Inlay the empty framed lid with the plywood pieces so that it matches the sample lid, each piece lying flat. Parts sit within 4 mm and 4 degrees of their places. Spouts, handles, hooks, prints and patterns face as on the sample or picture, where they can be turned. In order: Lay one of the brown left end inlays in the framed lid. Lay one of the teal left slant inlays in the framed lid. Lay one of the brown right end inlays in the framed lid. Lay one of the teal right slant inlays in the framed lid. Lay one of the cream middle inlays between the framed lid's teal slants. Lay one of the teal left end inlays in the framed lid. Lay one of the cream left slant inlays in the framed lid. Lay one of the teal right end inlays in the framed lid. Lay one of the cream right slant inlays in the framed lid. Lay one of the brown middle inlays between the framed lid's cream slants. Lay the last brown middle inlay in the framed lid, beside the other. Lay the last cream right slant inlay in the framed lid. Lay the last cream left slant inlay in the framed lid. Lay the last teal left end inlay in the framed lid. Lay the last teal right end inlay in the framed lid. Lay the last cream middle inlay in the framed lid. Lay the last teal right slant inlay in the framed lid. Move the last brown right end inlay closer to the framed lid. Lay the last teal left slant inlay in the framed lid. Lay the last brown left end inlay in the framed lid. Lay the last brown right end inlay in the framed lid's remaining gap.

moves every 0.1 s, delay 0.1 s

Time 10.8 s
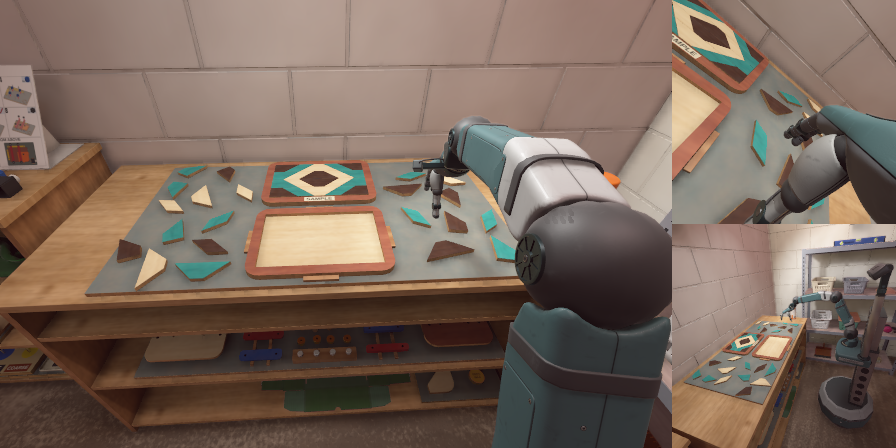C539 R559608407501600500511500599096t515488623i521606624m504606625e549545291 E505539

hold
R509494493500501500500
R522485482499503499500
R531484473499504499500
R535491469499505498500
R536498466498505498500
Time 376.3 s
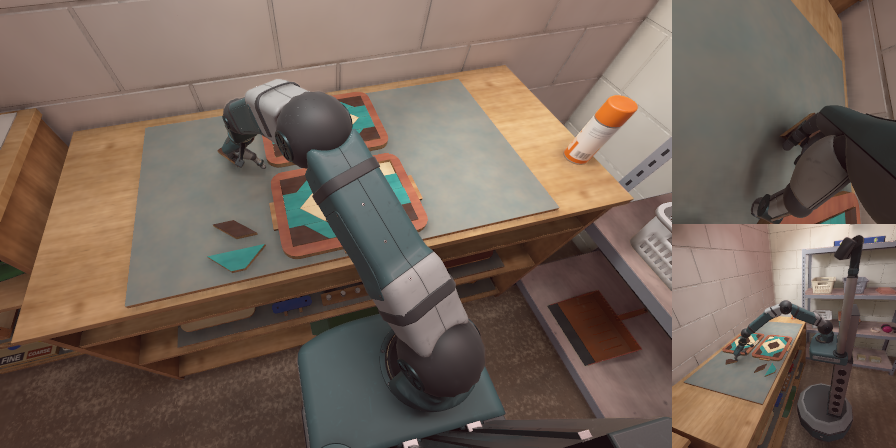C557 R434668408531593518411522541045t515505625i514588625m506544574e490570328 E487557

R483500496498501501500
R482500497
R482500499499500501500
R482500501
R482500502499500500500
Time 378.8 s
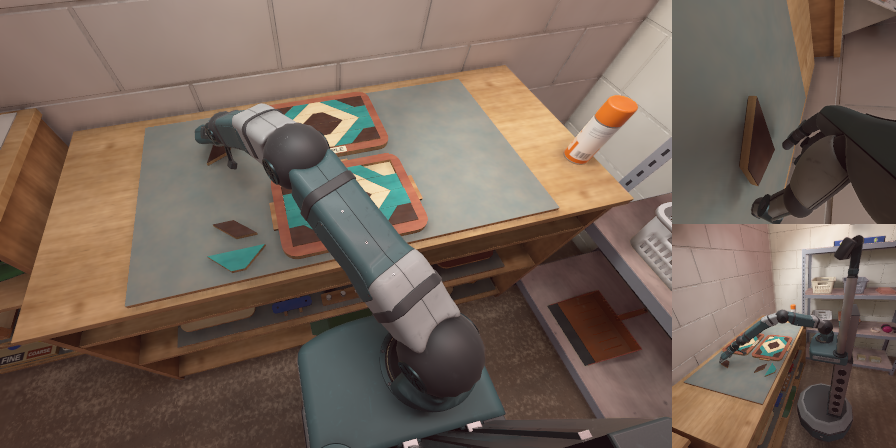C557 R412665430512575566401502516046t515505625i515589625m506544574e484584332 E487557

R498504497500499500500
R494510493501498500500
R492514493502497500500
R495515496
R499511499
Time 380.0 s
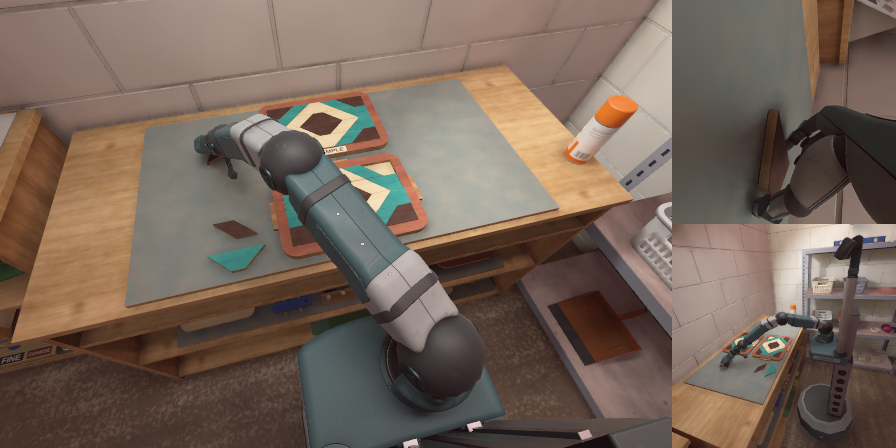C557 R409671427510573567401501514043t515507625i515588625m506544574e482587332 E487557

Rt500503500i500495500
Rt501502500i501494500
Rt501502500
Rt501498500i501499500
Rt501503499i501495500m500500499
Rt501507499i501491500m500500497
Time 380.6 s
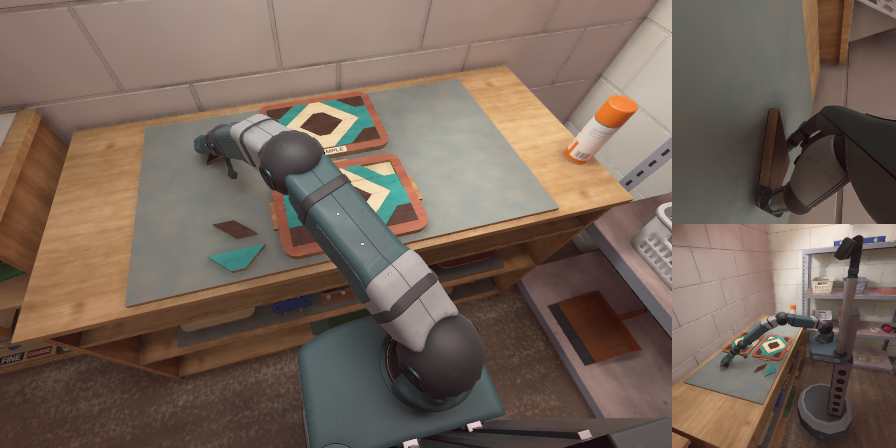C557 R409671428510573567401501514035t515513625i515583625m506544574e482587332 E487557

Rt500510499i501488499
R501501500499501500500t500509499m500500497
R501500501493504501500t500510499i501488499m500500497
R501499502489507501500t501510499i502488499m500500497
R501499501492505501500m500500497
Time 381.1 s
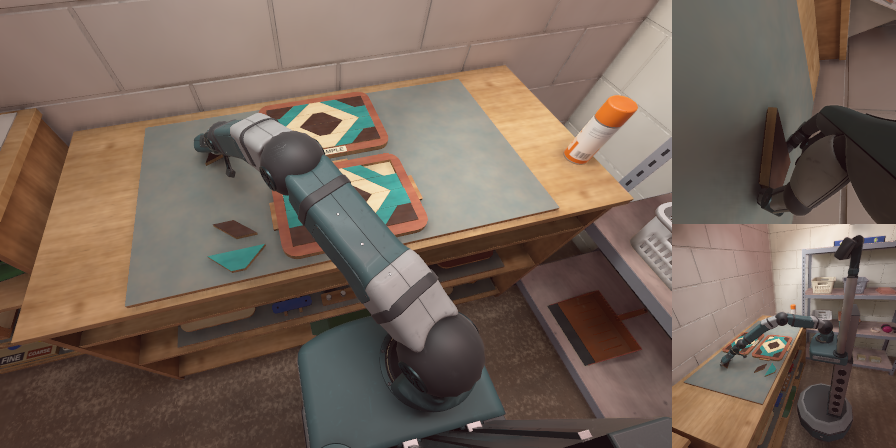C557 R409671427512578562402501518032t515515624i514581625m506544570e482588332 E487557

R501500501m500500497
hold
Ri501488499m500500497
R501501501499501500500
R501500501494505501500t501509499m500500497
R501500502489509502500
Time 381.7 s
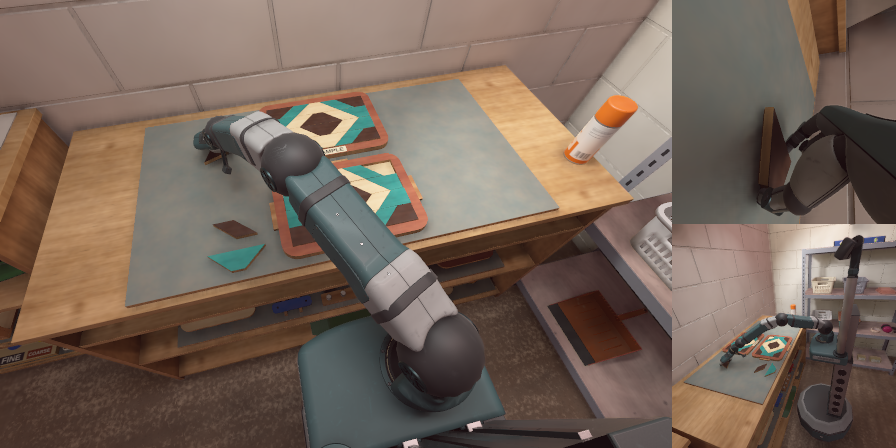C557 R409671427513581557402501521032t515515624i515581625m507544565e482589332 E487557

R501500503487511503500
R502500503487512504500i502489499m500501499
R502500502488513505500i501489499
R503501502488514505500t501508499
R503501502489514505500
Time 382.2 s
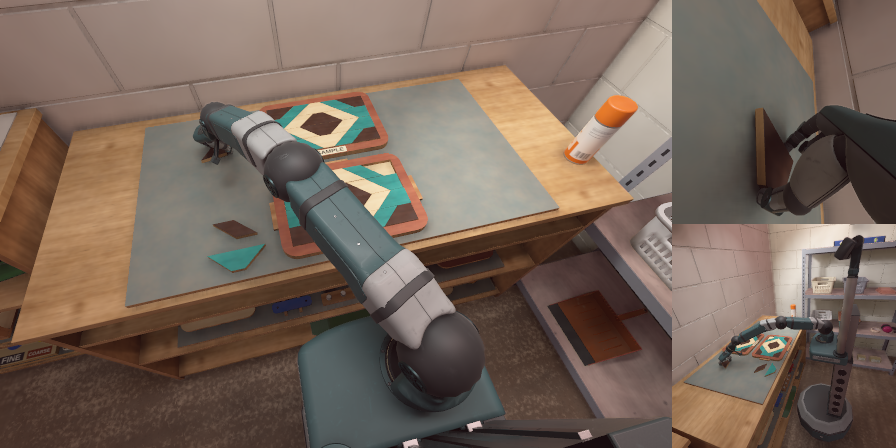C557 R409671427517593533409501542032t515515624i515581625m507545563e482597335 E487557

R503501502490514505500
R503501502490514506500
R503501502491515506500
R504501502492515507500
R504501501492515507500
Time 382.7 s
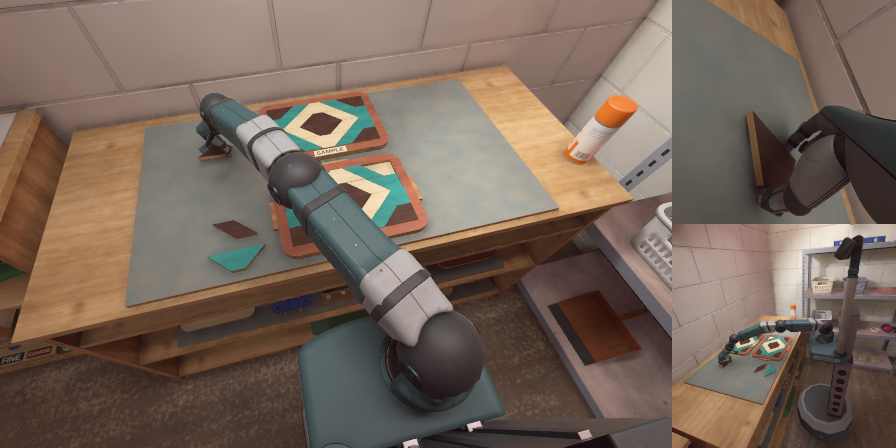C557 R410670427512598513422502562033t515515624i515581625m507545563e482603336 E487557

R504501500492515507500
R503502500493515507500
R503502500494515508500i501490499
R504501500494515508500
R504501500494515508500
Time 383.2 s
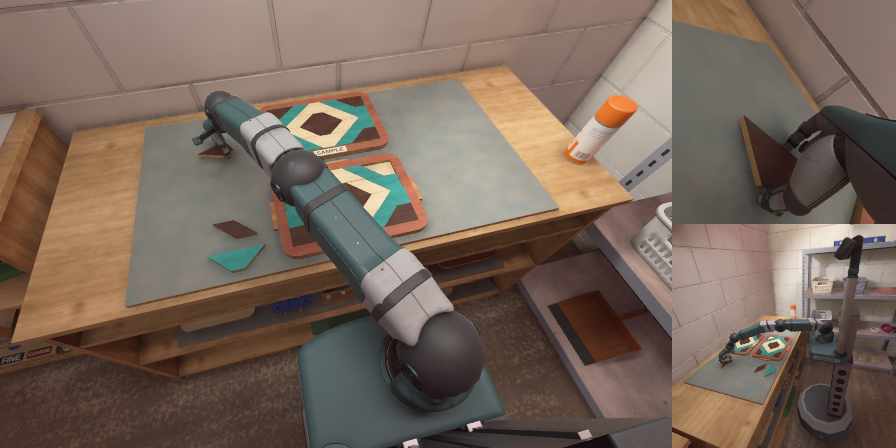C557 R411671426500600498441501581033t515515624i515581625m507545563e483601337 E487557

R504502500494515509500
R504501499495515510500
R504501499496515510500
R504502499496514510500
R504500498497513510500
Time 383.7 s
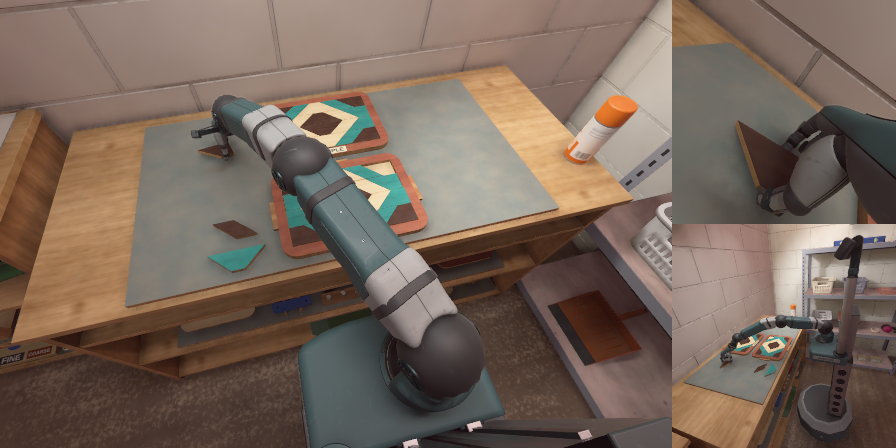C557 R412671426481598491466501594033t515515624i515581625m507545563e485594336 E487557

R503491498498508506500
R502480499499503502500
R506469499
R515465498501500498500
R532472495501499497500
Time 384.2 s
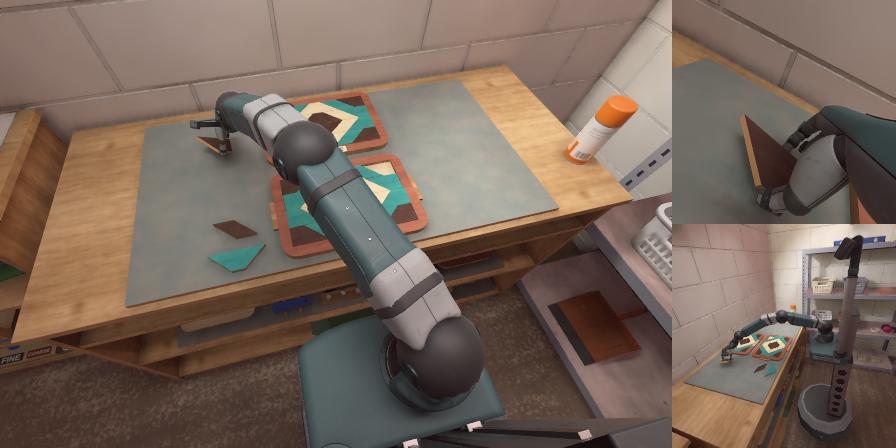C557 R414663425471595491478502597033t516515624i515580625m507545563e488584334 E487557

R546483493502499495500
R552490492502498494500
R553493491502499494500
R554495491502499494500
R554497492501499494500
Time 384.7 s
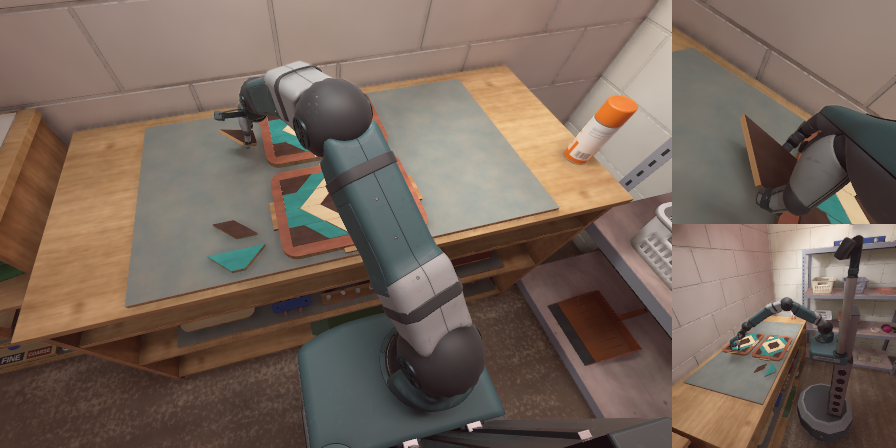C557 R437654421479598495476500597033t516515624i515580625m507545563e499564329 E487557

R554498493501500494500
R554498493501500494500
R555498492501500494500
R555499492501500494500
R555500492500501494500
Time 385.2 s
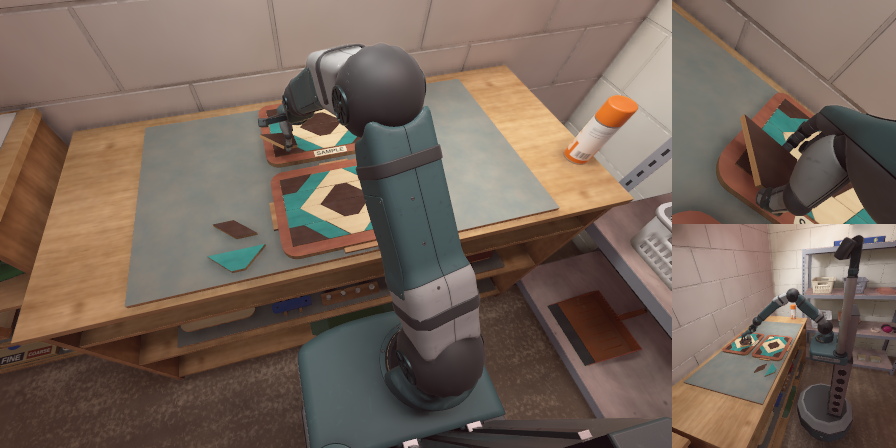C557 R470652416490599498475500597033t516515624i515580625m507545563e514550322 E487557

R555500492500501494500
R555501492500501494500
R555502493500502494500
R555503493500502494500
R555503492499502494500
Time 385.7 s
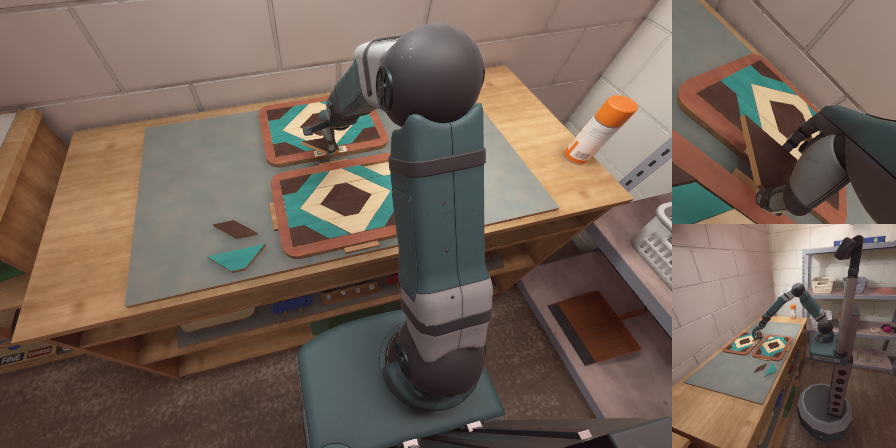C557 R496653412500600499478501597033t516515624i515580625m507545563e522545319 E487557

R555504492499502494500
R555505493500503494500
R555509493499503495500
R551513493499503495500
R534519495
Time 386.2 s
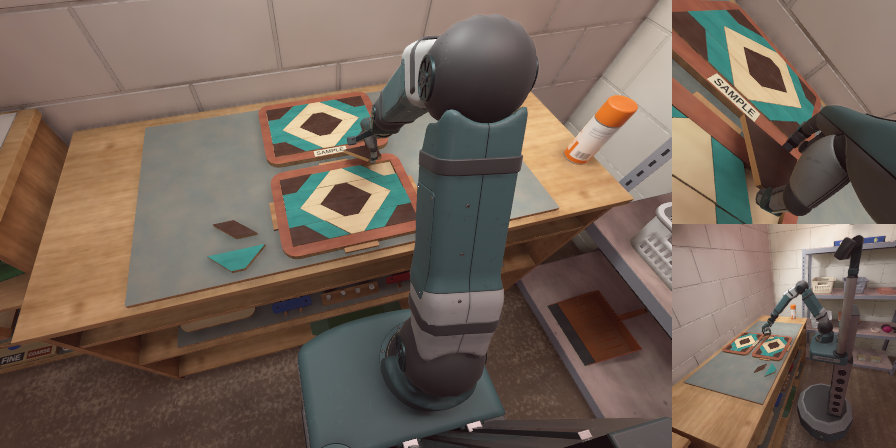C557 R526656408510599498483504598033t516515624i515580625m507545563e532542316 E487557

R517523497499500498500
R506516500
R503505501500500500500
hold
hold
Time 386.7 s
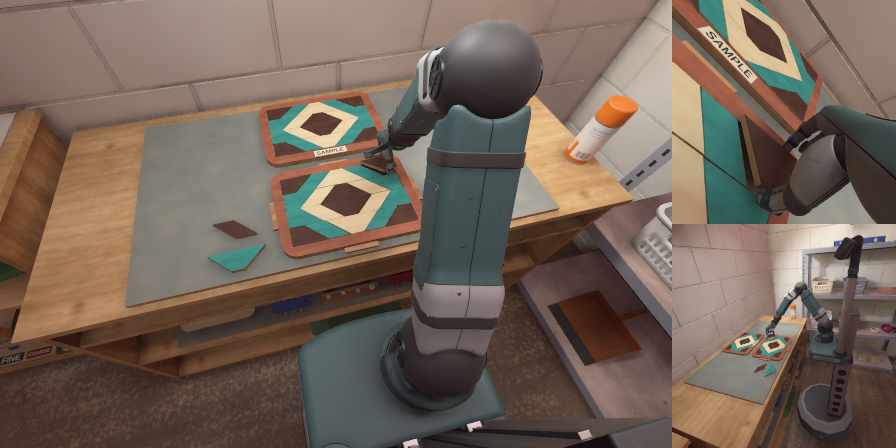C557 R535664406513599496484506599033t516515624i515580625m507545563e535545320 E487557

R499504499500501500500
R499507498500501501500
R500505498
R500502499
hold
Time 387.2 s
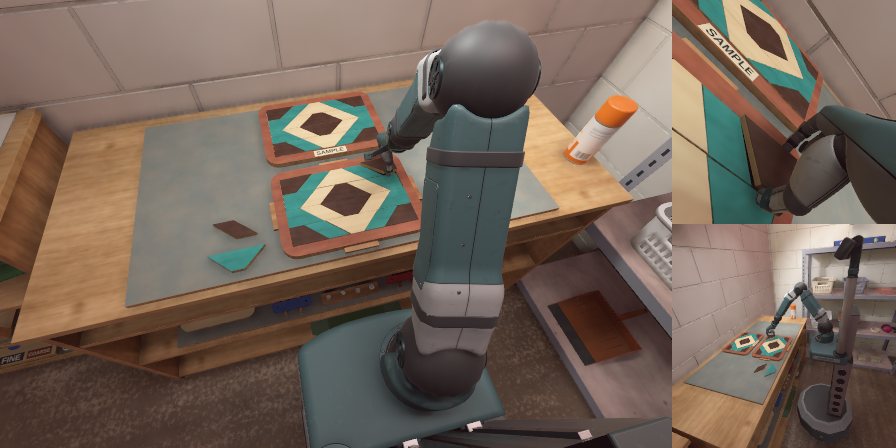C557 R535666406513599497485505599033t516515624i515580625m507545563e535546321 E487557

hold
Rt500507500i501493500
Rt500502500i500498500
Rt500499500i500501500
Rt500497500i500503500
Rt500495500i500505500
Rt500494500i500505500m500499505
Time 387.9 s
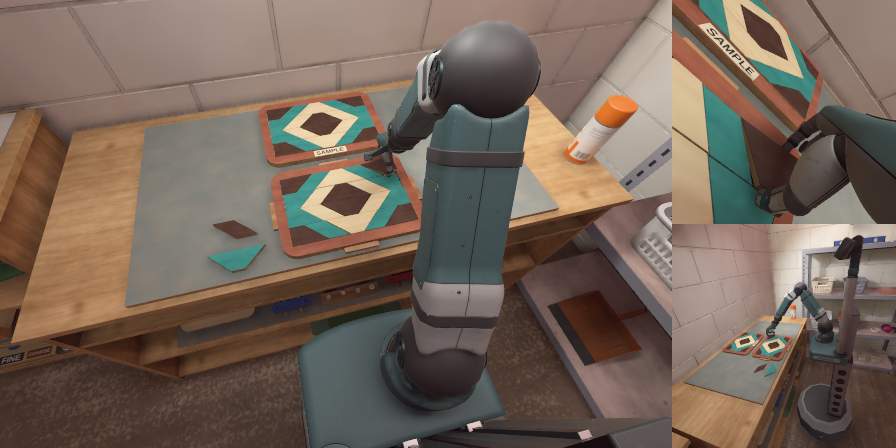C557 R535666406513599497485505599035t516513624i515582625m507545563e535546321 E487557

Rt500496500i501505500m500498507
Rm500498508
Rm500500506
Rm500501505
hold
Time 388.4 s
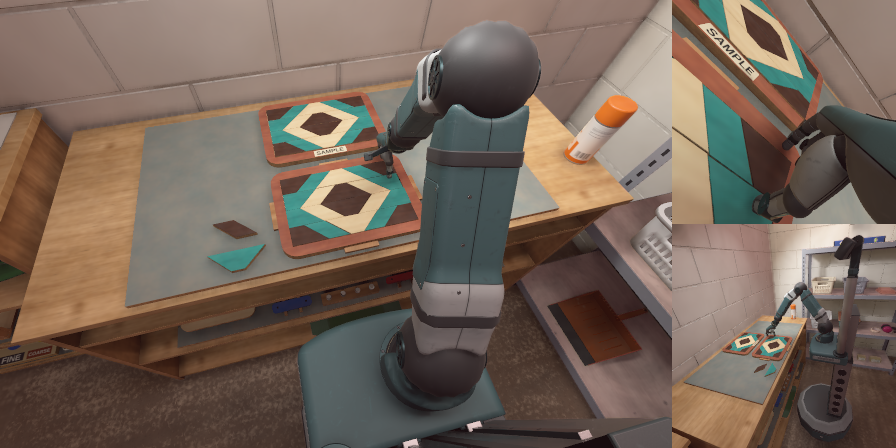C557 R535666406513599497485505599042t516508624i516588625m507543571e535546321 E487557

hold
R500488500i499500501
R502476499500501500500
R513467491500505501500i500498500
R526464483500509502500
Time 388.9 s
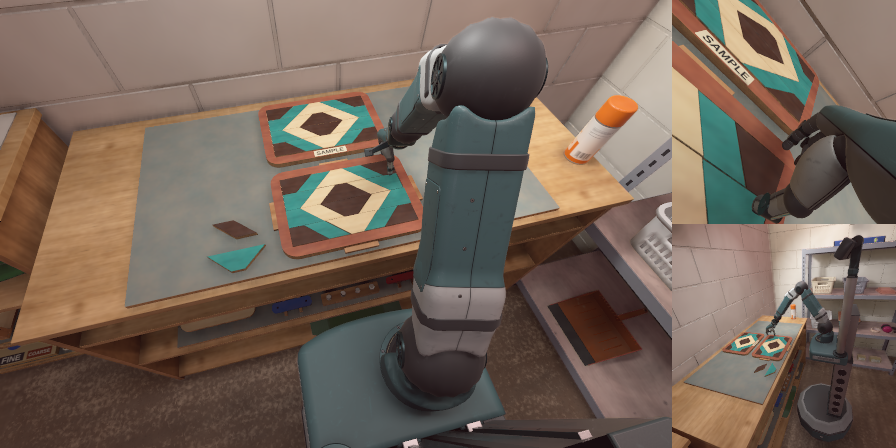C557 R535661405512599497486505599043t516507624i515588626m507544574e535544318 E487557

R534465478500512503500
R539470475500514504500
R543475473499516504500
R545480473499517504500
R542490475500516503500
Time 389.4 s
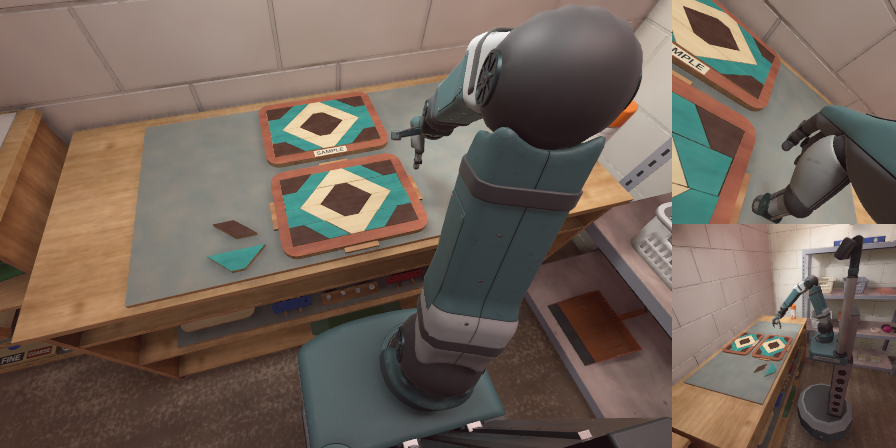C557 R553644393505600495509505600042t516507624i515586625m507544574e539534300 E487557

R536500478500513502500
R522503487500508501500
R509501495
hold
hold
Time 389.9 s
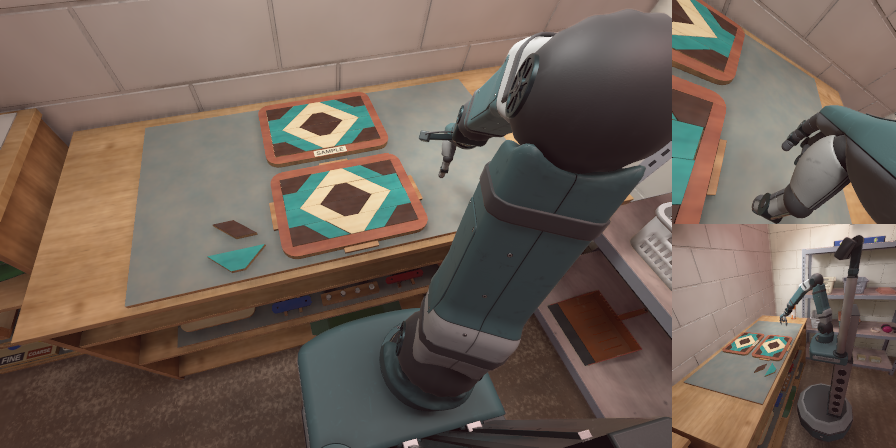C557 R566642385500600495527505596042t516507624i515586625m507544574e541532293 E487557

hold
hold
hold
hold
hold
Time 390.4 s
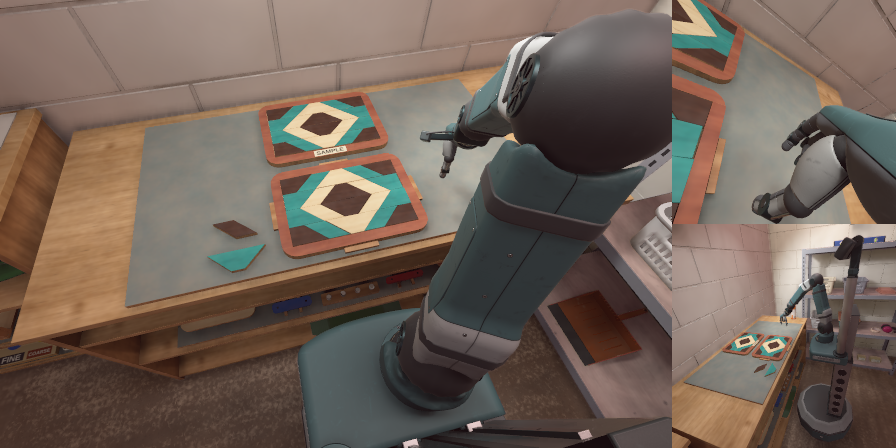C557 R566642385500600495527505596042t516507624i515586625m507544574e542532293 E487557

hold
hold
hold
hold
hold
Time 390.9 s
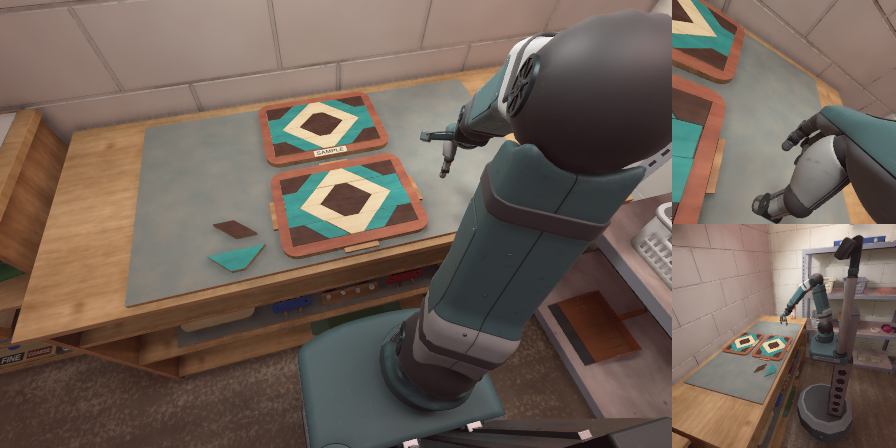C557 R566642385500600495527505596042t516507624i515586625m507544574e542532293 E487557

done
